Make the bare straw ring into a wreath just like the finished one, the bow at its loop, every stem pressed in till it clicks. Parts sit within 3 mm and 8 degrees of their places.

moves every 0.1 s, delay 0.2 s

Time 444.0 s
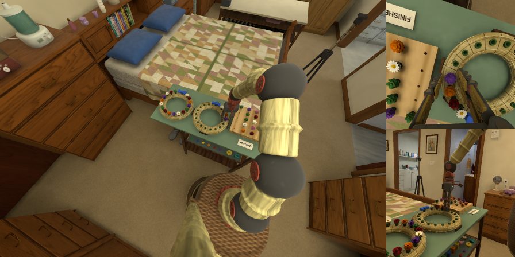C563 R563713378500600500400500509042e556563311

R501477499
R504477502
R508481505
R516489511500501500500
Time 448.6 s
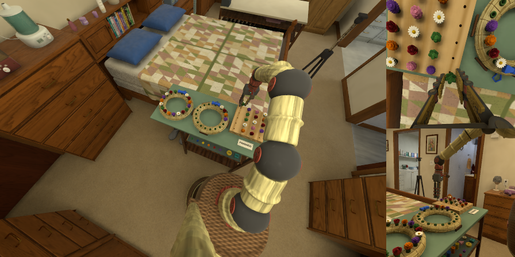C563 R597702405500600500401500516029e572574320

R462493463500501500500
R460496461
R460496461
R460496461
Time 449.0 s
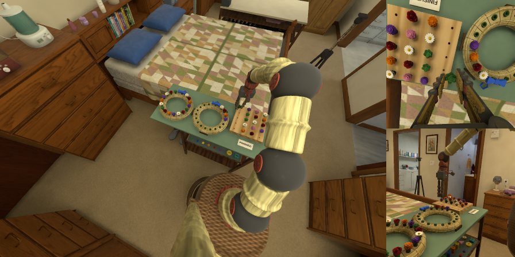C563 R582697392501600501401501517029e563560309

R462497461
R467497467
R474497474499501501500
R483500483
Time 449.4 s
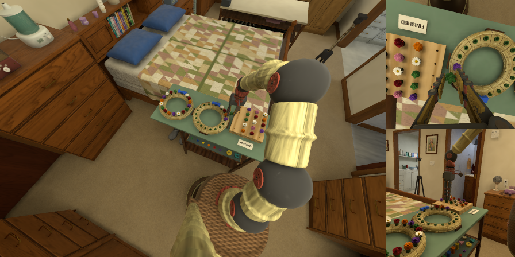C563 R565696376501600501401501517029e555552300

R491503489
R496506494
R499506497
R500504499
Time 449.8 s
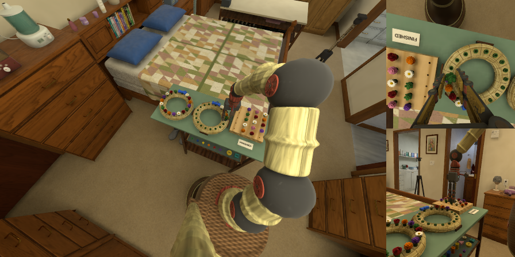C563 R559697370500600500402500518029e553551298

R501500499
hold
hold
R500507499
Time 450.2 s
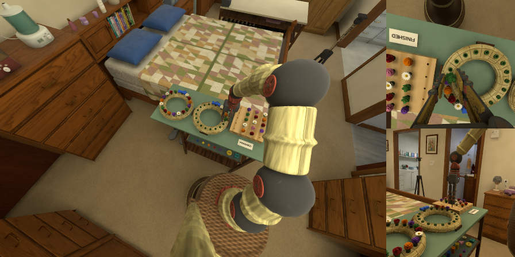C563 R558699370500600500402500518029e553552299

R500517499
R500521498
R501518499
R501516498
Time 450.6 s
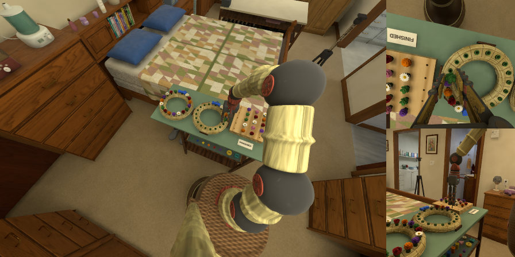C563 R558704370500600500402500518029e553555302

R501515499
R500513499
R500511499
R501506499
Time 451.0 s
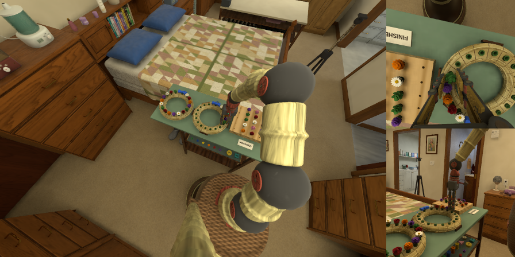C563 R558711370500600500402500518029e553559306

hold
hold
R501500498
R501499498500500500513
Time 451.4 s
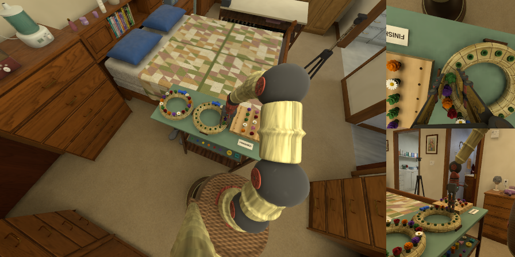C563 R558713370500600500402500518029e553560307

hold
R500498498
hold
hold
hold
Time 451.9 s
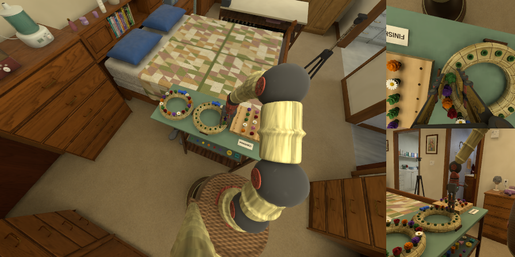C563 R558713370500600500402500518029e553560307

hold
hold
Re500502508
hold
R501498499
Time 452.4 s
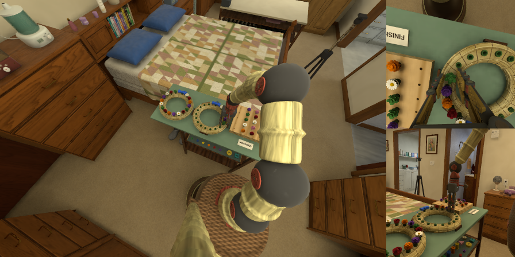C563 R558713370500600500402500518042e553559307

R501494499
R501488499
R501481499
R501477498
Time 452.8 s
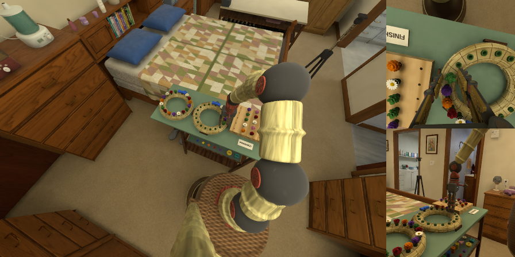C563 R558712370500600500402500518042e553558306

R505477497
R511481494500501500500
R521488491500502500500
R530494486499503500500
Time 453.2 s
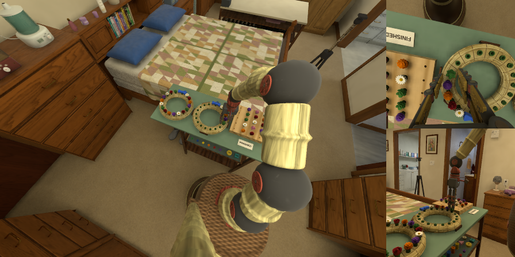C563 R560704369500600500402500518042e554553301

R541498481499504500500
R547499478500504500500
R549500476500504500500
R549500476500505499500
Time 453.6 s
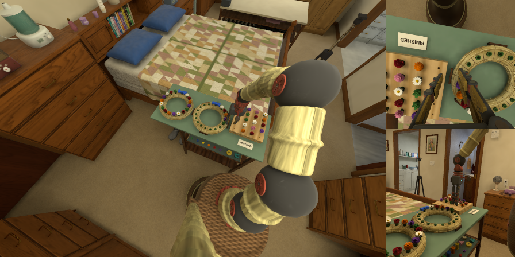C563 R573702363500600500403500523042e562551297

R549500477500505499500
R548500477500504499500
R542500480500504499500
R533500484500503499500
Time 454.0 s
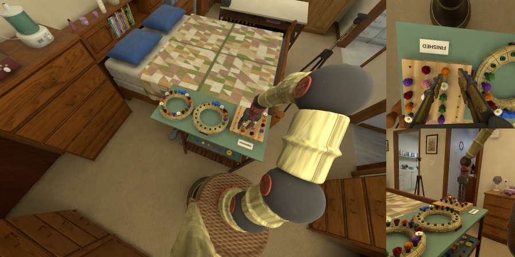C563 R594702354499600500404499529042e572551292

R522502489499502499500
R513504494
R505506497
R501507499
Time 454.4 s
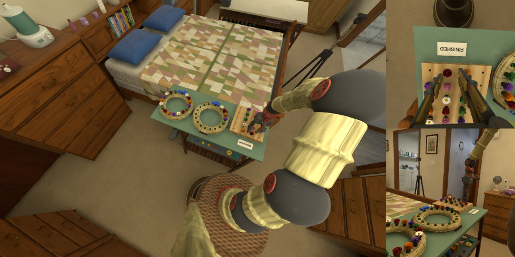C563 R606704348500600500406500533042e577551291

hold
R500500499
hold
hold
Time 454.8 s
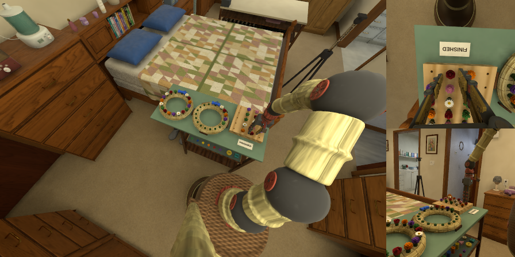C563 R607706347500600500406500533042e577553292

hold
hold
R499499500
hold
hold
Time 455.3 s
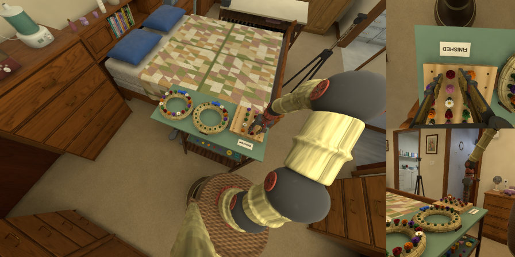C563 R607706347500600500406500533042e577553292

hold
R500508499
R500517499
R500520499
R500515500
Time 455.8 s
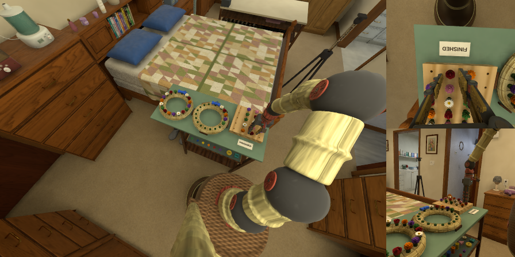C563 R607709348500600500406500533042e579555295

hold
R500501498501500500500
R500498499
R500499499500500500483
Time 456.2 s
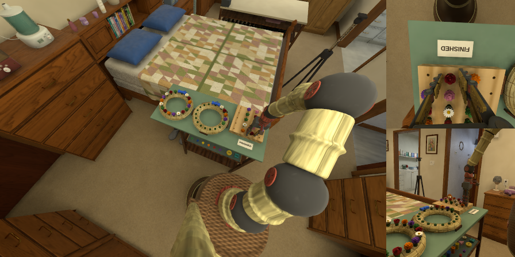C563 R607714347500600499406500533042e579558296

hold
hold
hold
hold
